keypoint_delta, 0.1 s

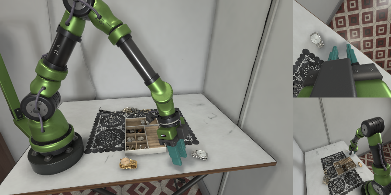R 103 395 381, 27 94 -19, -57 0 -82, 29. Camera 1156, 0 43 90, 100 1 0

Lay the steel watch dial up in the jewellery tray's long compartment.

R524489515510500525495500485
